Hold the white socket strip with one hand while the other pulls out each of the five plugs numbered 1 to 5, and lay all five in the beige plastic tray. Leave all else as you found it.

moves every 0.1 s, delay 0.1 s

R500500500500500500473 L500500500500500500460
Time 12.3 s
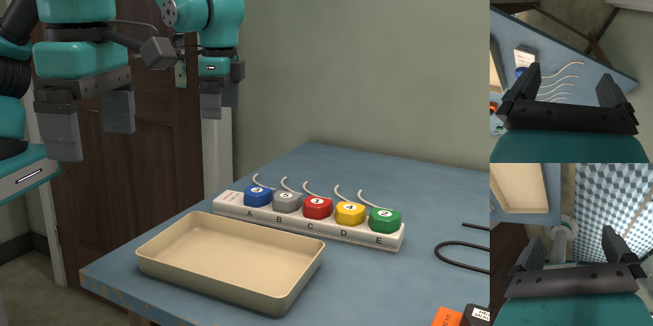C520 R455535374500600500469500405094 L485555483500600500531500595094

R502502503500499500500 L500501498498497502460
R506505509500498500500 L499503494495492505460
R511509517500497500500 L498506490491486508460
R515512523500495500500 L497508486487480511460
R519516529500494500500 L497508483484477514460
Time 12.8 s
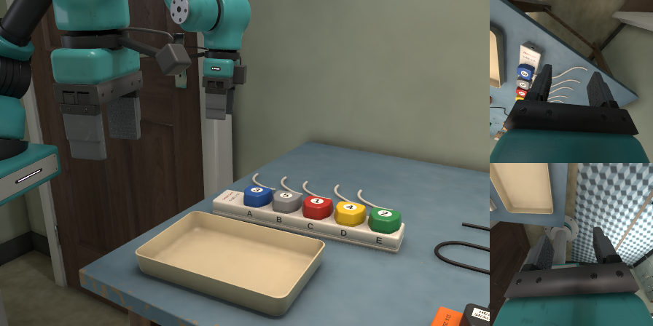C520 R458538379500600500472500404067 L485557480491599489515512598056

R521517532500493500500 L497508481483475515460
R522518533500493500500 L498509481483475515460
R521518532500493500500 L498508481483475514466
R521518532500493500500 L498508481482475515500
R521517532500493499500 L499507482482475515500
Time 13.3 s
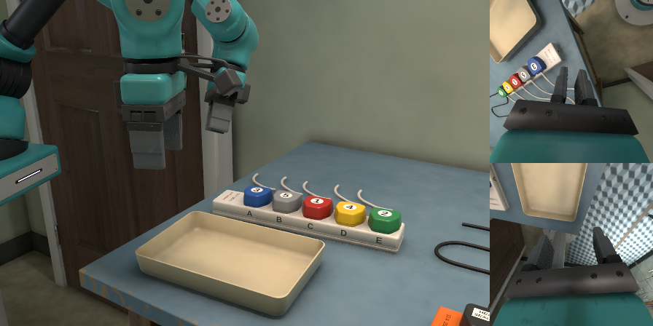C520 R470548397500600500485500401067 L483562469479585452463538584011

R521518533500493499500 L500507483483475514500
R521517532500493500500 L500507482483475514500
R522518533500493500500 L500508482482474515500
R521518531500493500500 L501507483483475515500
R521518533500493500500 L501507484483475515500
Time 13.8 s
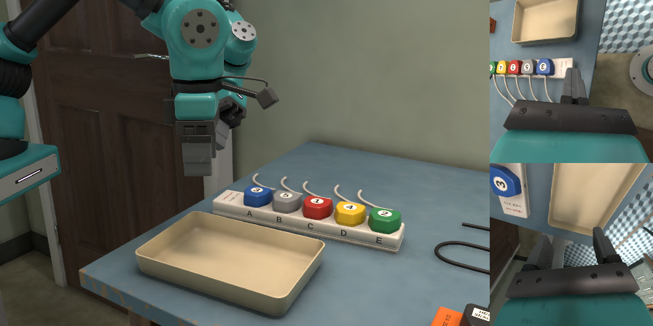C520 R482557415500600500499500400067 L483566459491560421419542541000

R521518532500493500500 L501507484482475515500
R521517532501493500500 L501507485482475514500
R521518532501493500500 L502508485482475515500
R520517531500493499500 L502507486483475514500
R519516529500494499500 L502507486484476514500
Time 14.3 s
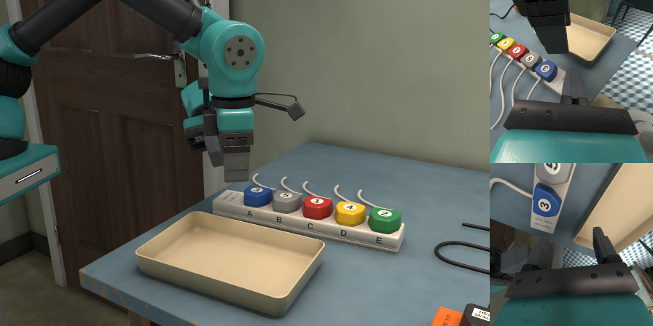C520 R494567432499600500512500401067 L484570450519533408403521487000

R516513524500495500500 L502506489486479512500
R511509516500496500500 L501505493489485508500
R506505509 L500503496493491504500
hold
hold
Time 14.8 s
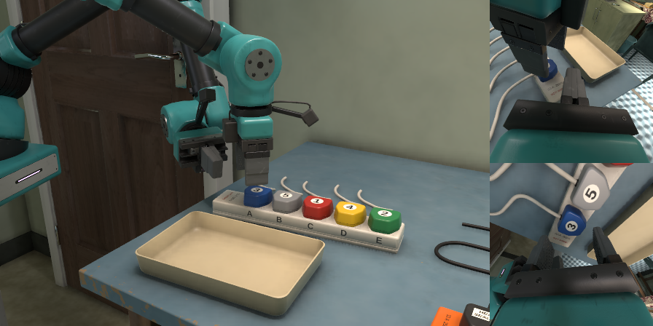C520 R500572442500600500519500402067 L485572446542521412410500457000

R500501500 L501501500
R500506500 L507504497
R501511499 L513508494
R501516499 L513513493
R501519500 L510515495
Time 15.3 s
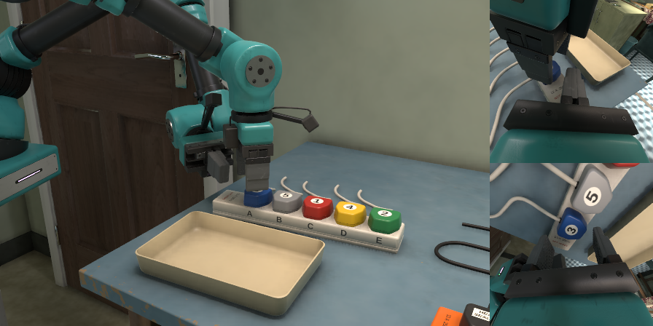C520 R500576442500600500519500402067 L488575444542520411409500458000

R501518500 L505512498
R501515499 L502508500
R500511500 L500506500
R500507500 L500506500
R500505500 L500505500
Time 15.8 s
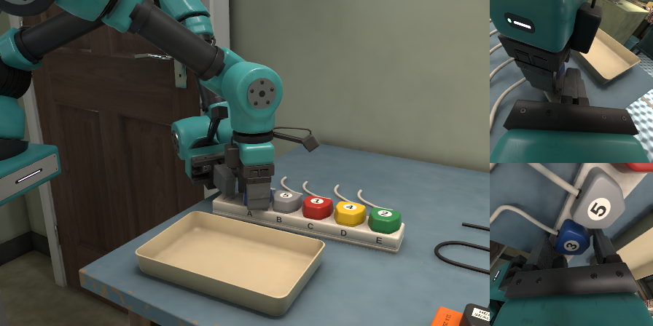C520 R501584442500600500519500402067 L490580443542520411409500458000

R500505500500500500477 L500505500
L500506500
L500507500
L500507500501500501500
R499504500
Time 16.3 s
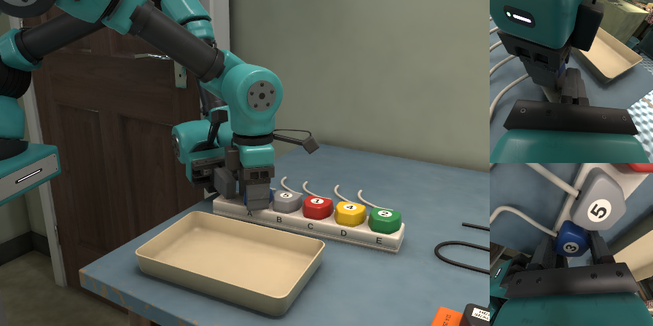C520 R501585442500600500519500402055 L491581443542519411410500457000

L499507500
hold
R499503500 L499508500
R499498500 L499512500
R499492500 L498517500
R499486500 L497518500
R500479500
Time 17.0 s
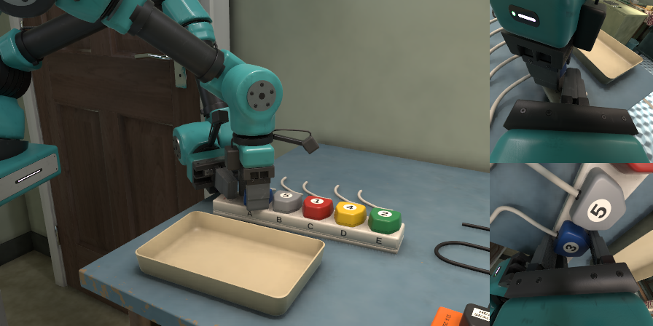C520 R501584442500600500519500402055 L491581443542517411410501457000

R500473501
R500470499500499500500 L497517499
R497478494501495499500 L496510500
R493487486502491499500 L495502501
R486492476503487498500 L494488501
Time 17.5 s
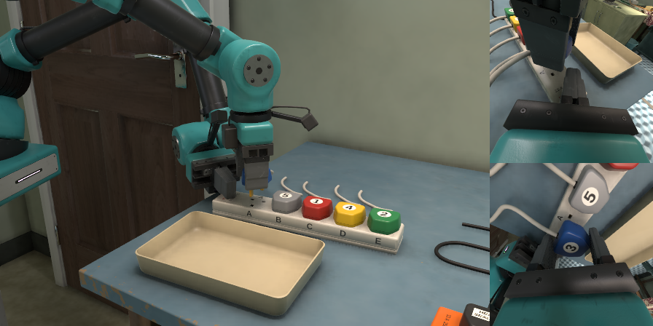C520 R500574440501600501524501403055 L490581444542518411410500457000

R480496468503485497500 L494474502
R476498464503483497500 L495472502
R476499464503483498500 L498482502
R476499464504484498500 L498491500
R475499463504484497500
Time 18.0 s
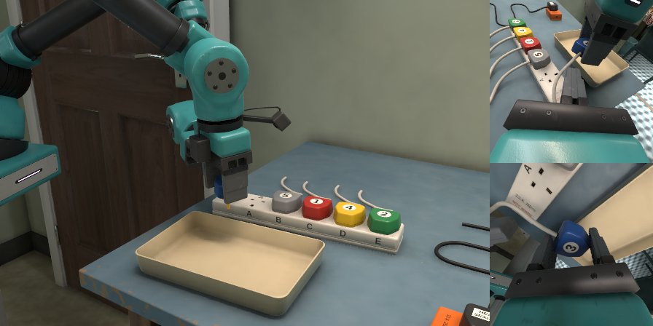C520 R488572422505600508552504415055 L488571445542521412410500457000

R475500463503483497500
R476500464503483498500
R477502466503484498500
R480506468503484497500
R487515480503486498500
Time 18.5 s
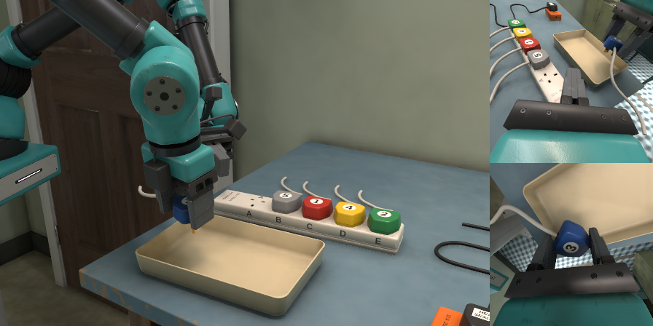C520 R475573402507598516576506436055 L488571444542521412410500457000

R493522491503488498500
R497523497502491499500
R497519498501494499500
R497515499
R496510498500499500510
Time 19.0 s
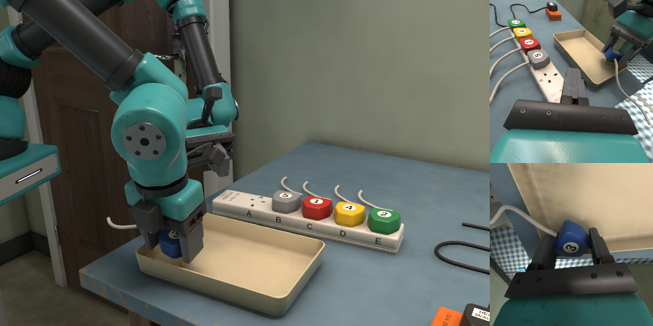C520 R471583398506598521587505451055 L488571444542521412410500457000

R497505498500499500508
R499501499
R500500500
hold
hold
R500492500500502500500 L501500500500501500500
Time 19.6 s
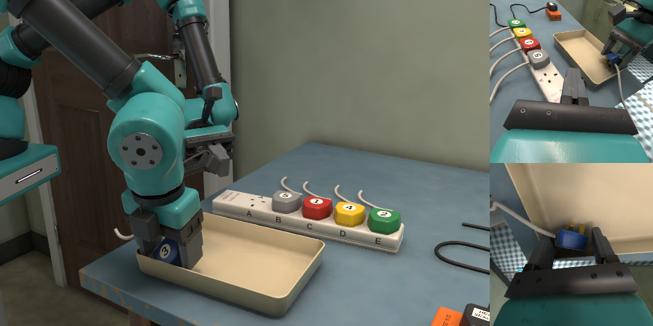C520 R470585397506598521587505452063 L488571444542521412410500457000

R501482500499504501504 L502501499500502500500
R504470503498507501500 L503501499500503500500
R508466508498510502500 L504502498500504500500
R519477517497514502500 L505502498500505500500
R530494526497517503500 L506503497500506500500
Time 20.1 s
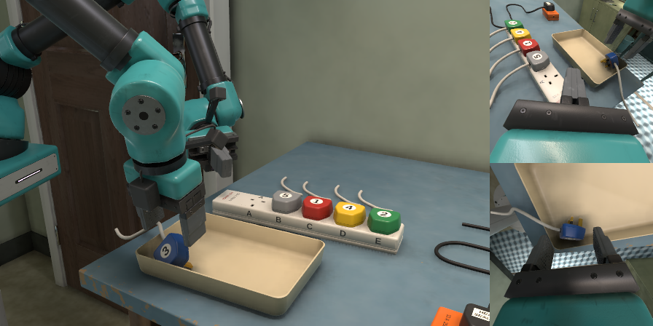C520 R472574399506598518582505442067 L489571444538521410408500461000

R535502532497518504500 L507503497501507500500
R536503532496518503500 L508503497501507500500
R536503532496519503500 L508503498501507500500
R535503532496519503500 L508504498501507501500
R535503532496518503500 L507504498501507501500
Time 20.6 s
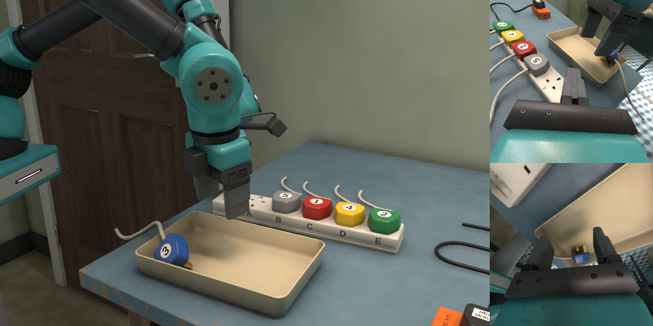C520 R490573415505599510557505418067 L493573442526522406404500474000

R535503531496518502500 L506503498500506500500
R534503530497517502500 L505502498500505500500
R530503528497516502500 L504502499500504500500
R523503521497512502500 L503502499
R516502515498508501500 L502501499500502500500
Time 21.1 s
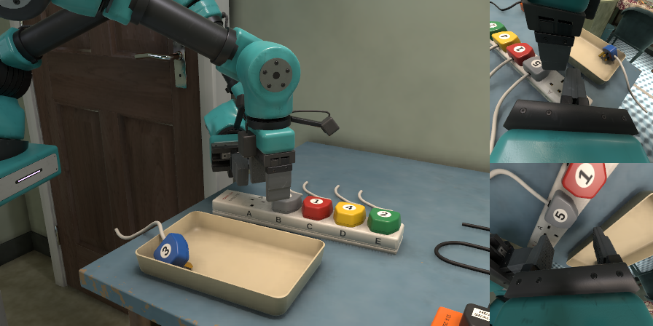C520 R509574431501600502527502404067 L496574441515522404401500484000

R508501506499504500500
hold
R500500500
hold
R500501500 L501501500
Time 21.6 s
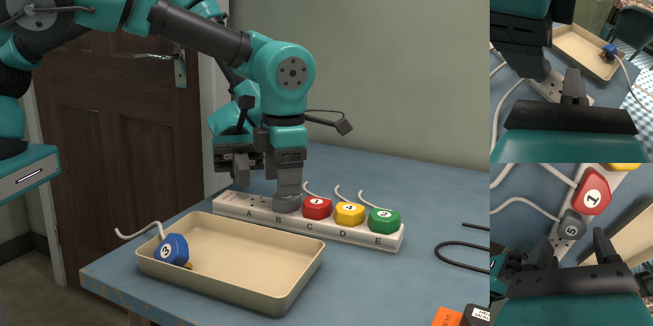C520 R513575435500600500519500402067 L497575441514522403401500486000

R500508500 L505504498
R500516500500501500500 L508509496500501500500
R500519499 L506514497
R500519499 L504516498
R500514500 L501512500
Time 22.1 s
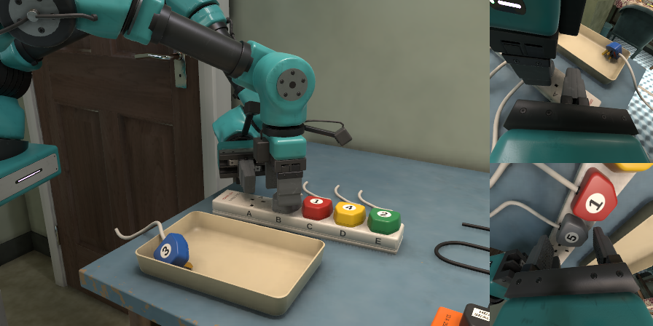C520 R513580435500600500518500402067 L499579440513522403401500487000

R500508501 L500506500
R500505500 L500503500
R500505500500500500477 L500504500
L500505500
L499506500
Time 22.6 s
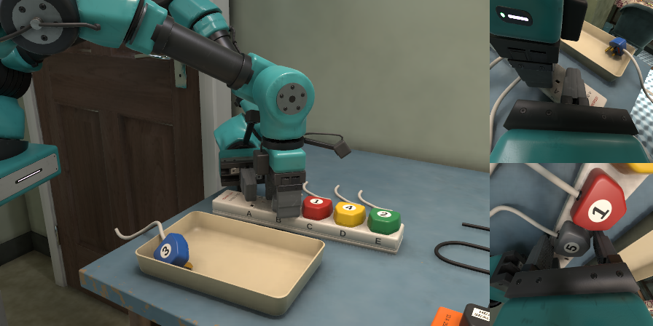C520 R513584436500600500519500402067 L500581440513521403401500487000

hold
hold
hold
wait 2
R495504503 L494506502
R489504506 L488506505
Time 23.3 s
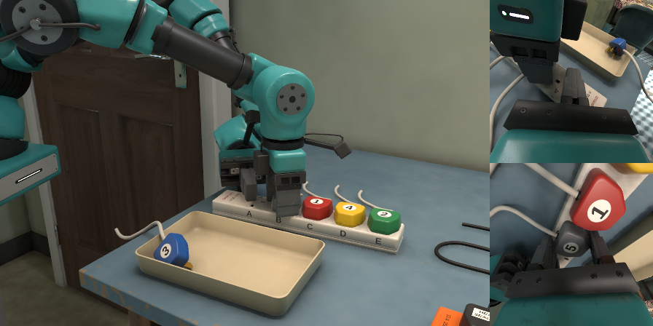C520 R513584435500600500518500402055 L499581440513521403401500487000

R480504511 L481506509
R475504513 L475506512
R473504514 L473506513502500501500
R474504513 L475506512
R479504511 L481506509
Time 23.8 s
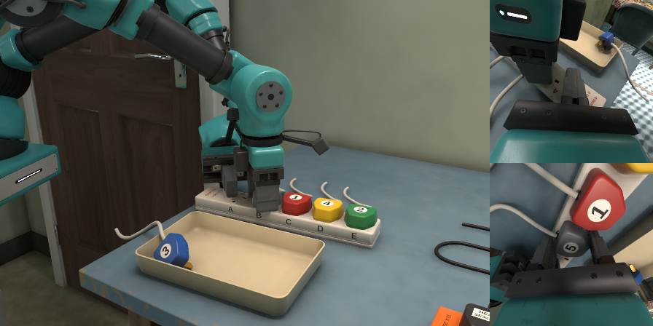C520 R504584440501600500518500402055 L489581445513521403401500486000

R485504508 L486507507
R492504504 L492509503
L497512500
L498512500
hold
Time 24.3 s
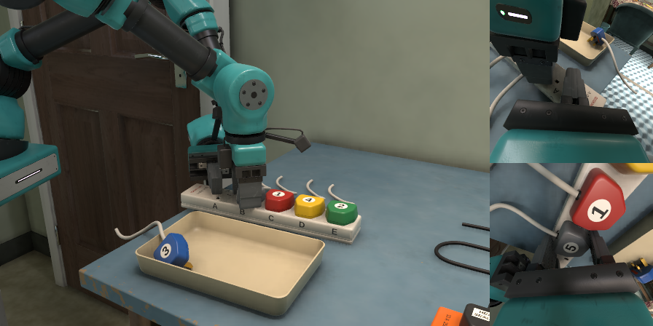C520 R498585443501600500518500402055 L484581448513520403401500486000

hold
hold
R498498501 L498515499
R499492500 L498517499
R500486500
R500479500 L497518500
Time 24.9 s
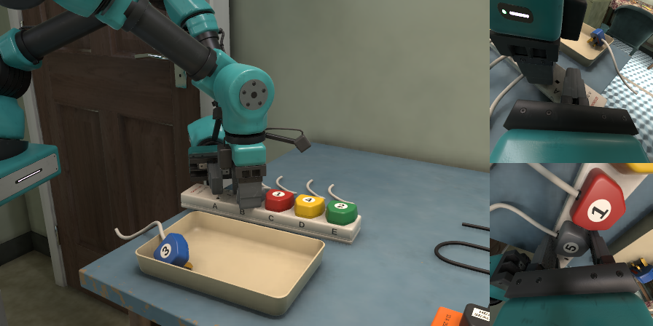C520 R498584443501600500518500402055 L484581448513519403401501486000

R500473501
R500470499500499500500 L497517500
R497478493501495499500 L497511500
R493487487502491499500 L498502500
R490492482503487498500 L498489500
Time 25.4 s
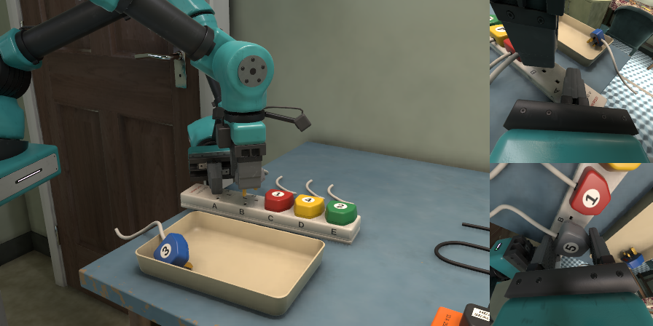C520 R497574442501600500521500402055 L484581448513519403401500486000

R488496478503484497500 L499476500
R487498476504483497500 L499474500
R487499476504483497500 L499483501
R486500475503483497500 L500491501
R485500476503483498500
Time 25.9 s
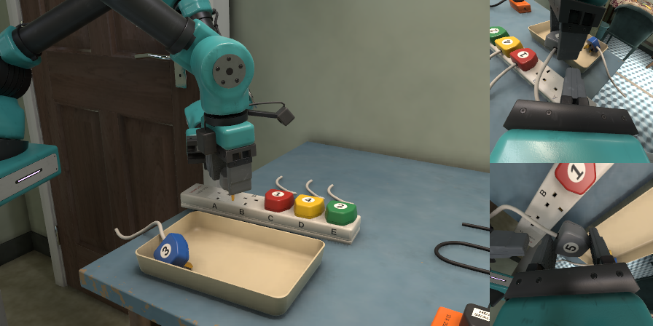C520 R491572430505600507549504413055 L483572449513522403401500486000

R486500476504483498500
R487500476504483497500
R487502478503484497500
R489507482503484498500
R493516488503486498500
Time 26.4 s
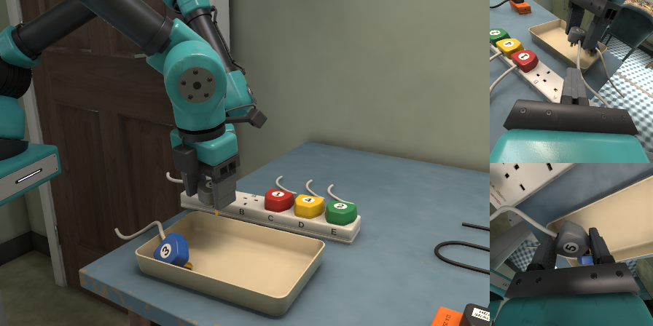C520 R483572418507599516574506433055 L483571449513523403401500487000

R496523494502488498500
R498522500502491498500
R498519502501495499500
R498514504500498500500
R498509506500499500510
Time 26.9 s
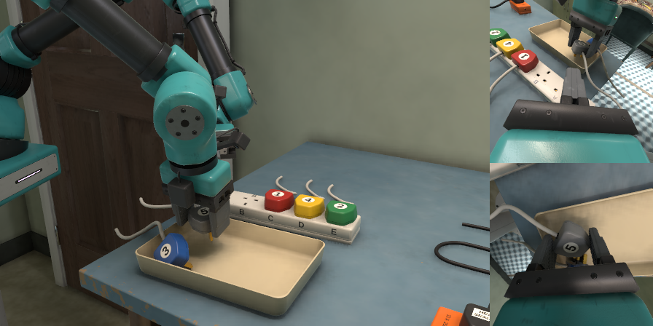C520 R480583415506598521586505450055 L483572449513523403401500487000

R498505504500500500508
R499502501500500500500
R500500500
hold
hold
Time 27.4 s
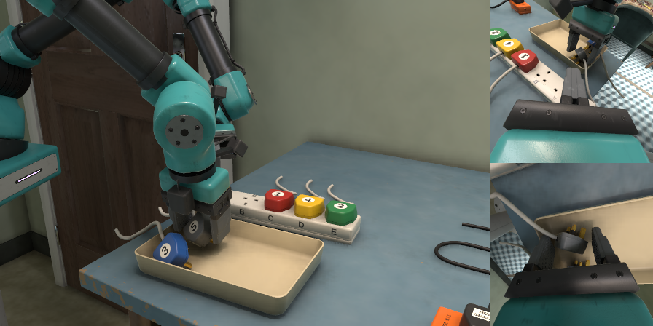C520 R480585416506598521587505450063 L483571449513522403401500487000

R500490500500502500500 L502501499
R501478500499504501504 L504501498
R506469503498509501500 L505502497
R513468507497514502500 L508502496
R525480513496521504500 L510503494
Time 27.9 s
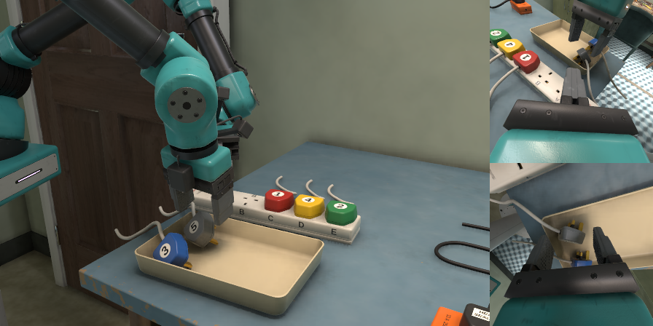C520 R482575417507598518581505441067 L485572448513522403401500487000

R536495518495526505500 L511504493
R539503522494528505500 L512504493
R536504522494528504500 L511503494
R535505526495527504500 L509503495
R532505529495524504500 L508503496
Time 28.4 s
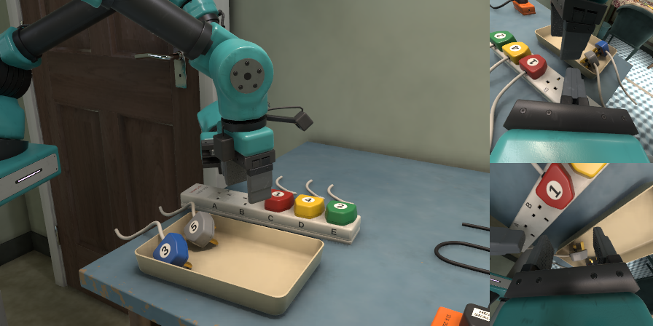C520 R500573428504600506543504410067 L491574444513523403401500487000

R524505525496519503500 L506502497
R515503517497513502500 L504501498
R507501507499506501500 L502500499
R502501503500502500500
hold
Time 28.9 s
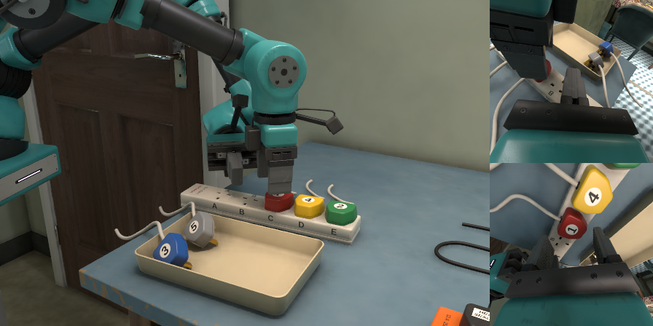C520 R510574437499600500518500402067 L493575443513522403401500487000

hold
R501508500 L505504498
R502516500 L510509496500501500500
R501520499 L508515496
R500518499 L504516498
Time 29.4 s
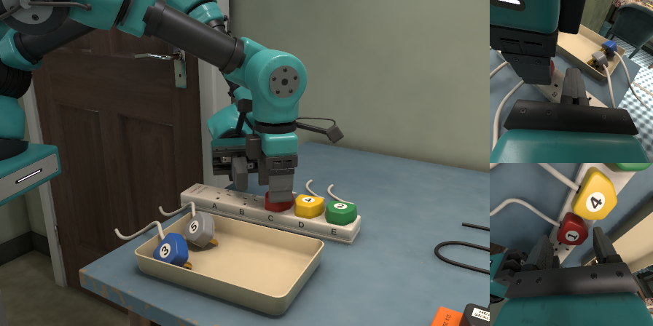C520 R510579437500600500518500402067 L496577442512522403401500488000

R500514500500501500500 L501512499
R500509500 L500506500
R500505500 L500503500
R500505500500500500477 L500504500
L500505500
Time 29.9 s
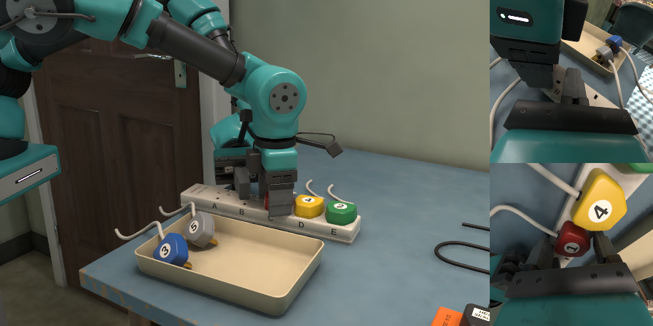C520 R510585437500600500517500402067 L497581442512522403401500487000

L500506500
hold
hold
R493504503 L493506503
R487504507 L486506506
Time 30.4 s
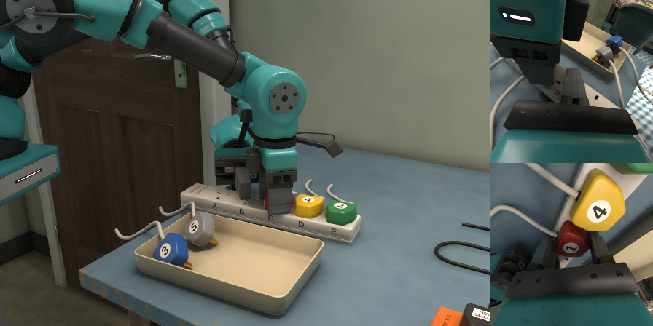C520 R510584437500600500517500402055 L497581442512521403401500487000

R479503511 L479506510
R476503512 L475506512
R478503512 L478506511
R484503509 L485507508
R491503504 L492509504
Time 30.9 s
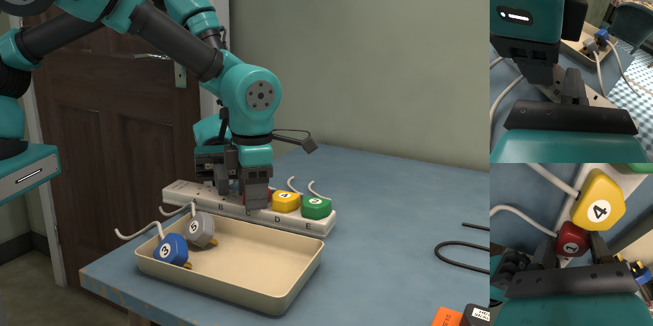C520 R500585443500600500517500401055 L486581447513521403401500487000

L496512501
hold
R498503501
hold
hold
R499498500 L498515500
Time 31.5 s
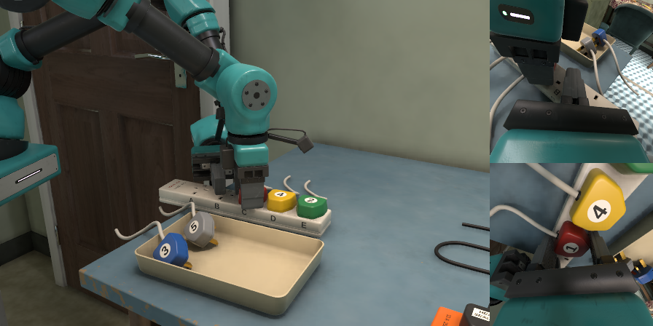C520 R499585443500600500517500402055 L485581448513520403401500487000

R499492500 L498518500
R500486500
R500479500
R500473500
R500470499500499499500 L497517500
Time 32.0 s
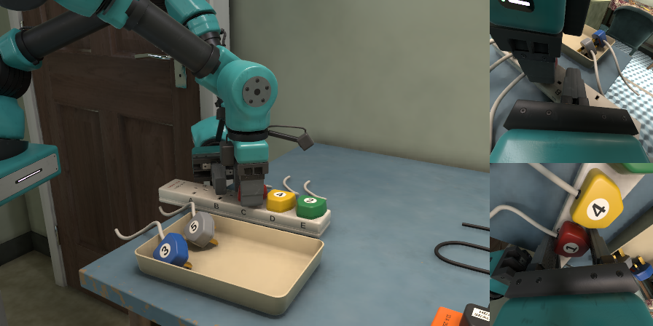C520 R499582443500600500517500401055 L486581448513518402401501487000

R499478494501495499500 L497511500
R497488487502491499500 L497503500
R501492476502487498500 L498489500
R506496468503485497500 L499476500
R509499464504484497500 L499475500
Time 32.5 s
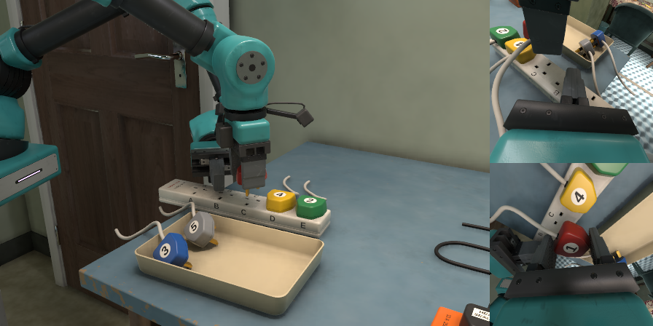C520 R499572435502600503533502405055 L485578448512521403401500487000

R511499463503483497500 L499482500
R511500464503484497500 L500491500
R511500463503484497500 L500497500
R511500462503484497500
R511500463503484497500
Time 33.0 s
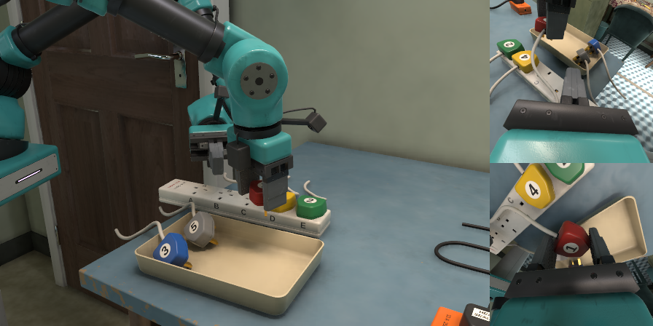C520 R504572415506599511560505421055 L485571448512522403401500487000

R510502465503483497500
R509505469503484497500
R506513478503486498500
R503521488502488498500
R502523496502490498500
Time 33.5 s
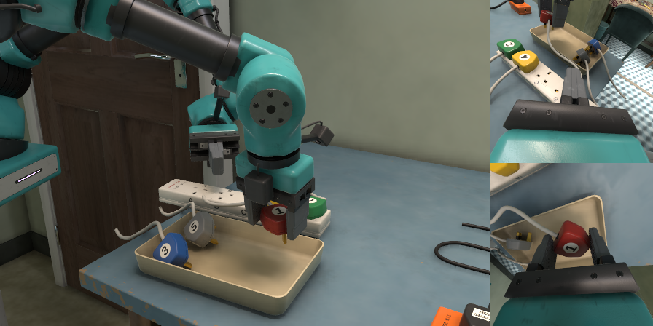C520 R509576399506598519581506442055 L485571448512523403401500487000

R501521499502493499500
R501517500501496499500
R502512499500499499510
R501506500500500500508
R500502500
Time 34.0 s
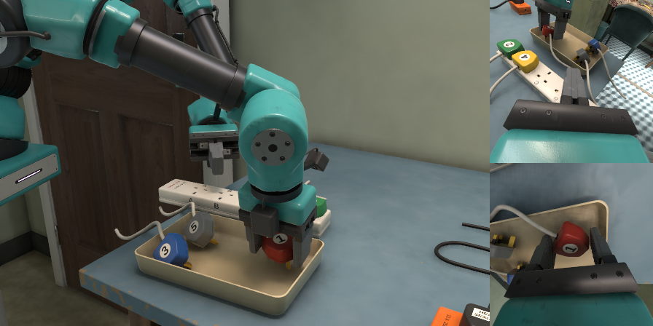C520 R510585398507597521586505450063 L485572448512522403401500487000

hold
hold
hold
R500490500499502500500 L502501499
R500479501499504501504 L503501498
R501469506498509502500 L505502497
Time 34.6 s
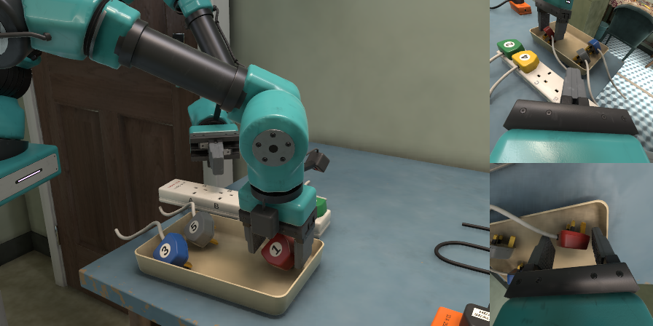C520 R510584398507598521586505449063 L485572448512522403401500487000

R501467514497514502500 L507503496
R501479528496520503500 L509503495
R501496541495525505500 L511503494
R502504548495527505500 L512503494
R501504547495527504500 L510503494
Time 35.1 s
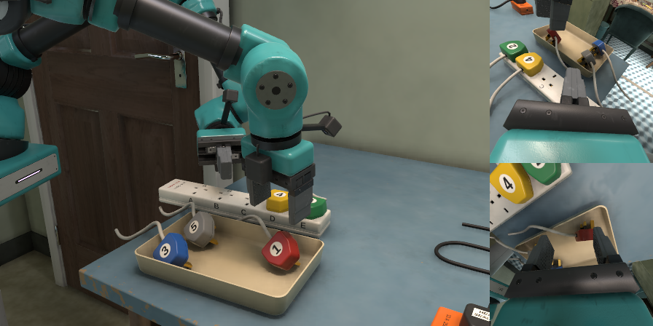C520 R510572410506599513565506424067 L489573445512522403401500488000

R501504546494527505500 L509503495
R501503543495525505500 L507503496
R500503534496519503500 L505502497
R500502523497513502500 L504501498
R500501511499507501500
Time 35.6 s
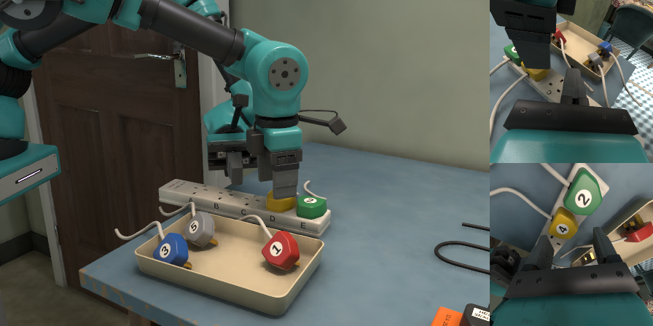C520 R511574434501600501524501403067 L494575443512522403401500488000

hold
R500500500
hold
R500501500 L501501500
R501508500 L505504498
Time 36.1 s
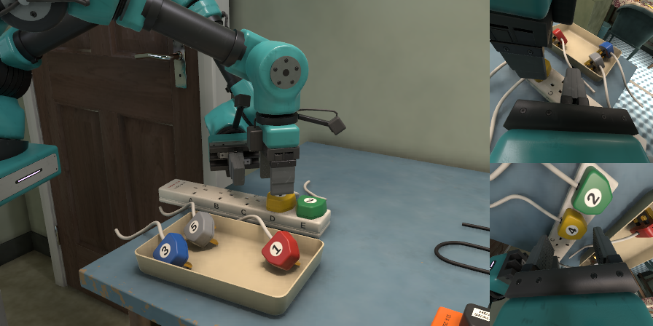C520 R511575437500600500518500402067 L494575443512522403401500487000

R501515500500501500500 L508509496500501500500
R500519500 L507514496
R500519500 L504516498
R500515500 L501513500
R500508499 L500507500
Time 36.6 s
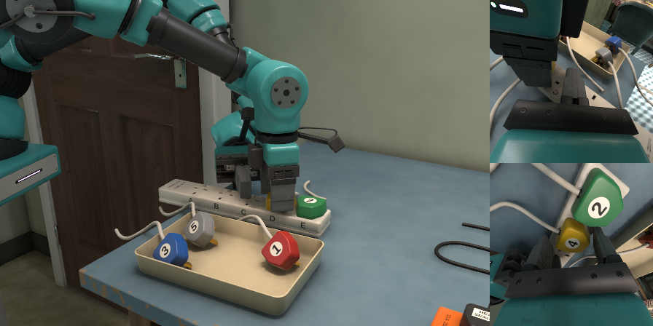C520 R511583437500600500517500401067 L497581441511522403401500488000

R500504499 L500506500
R500505500500500500477 L499509500
L499513500
L499517500
L497518500
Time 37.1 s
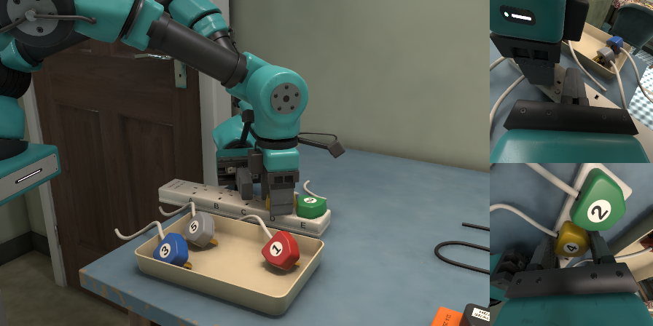C520 R511584437500600500517500401056 L498581441512520403401501488000

L497518500
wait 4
R500498501
R500492501
R500486501
R500479501
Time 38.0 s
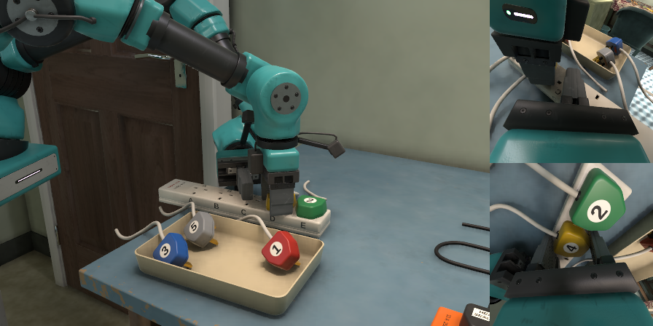C520 R511585437500600500517500401055 L498581441512518402401501488000

R500473501
R500469499500499500500 L497517500
R495476490501496499500 L497511500
R489486478503492498500 L497503500
R482491467504488496500 L497489500
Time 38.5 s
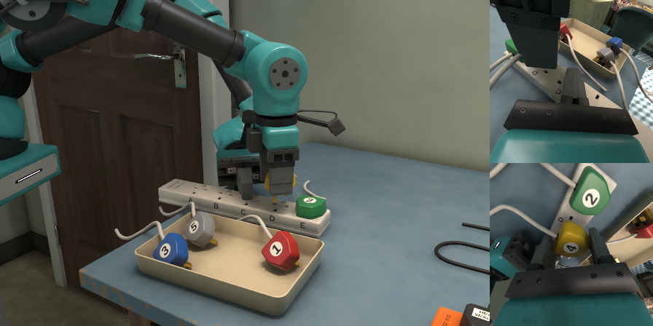C520 R510574435501600500520500402055 L498581442512519403401500488000

R478497460504486495500 L499476500
R475499455504486495500 L500473500
R475500455504486496500 L500482500
R475500456504486495500 L500491500
R477502459503486495500 L500497500
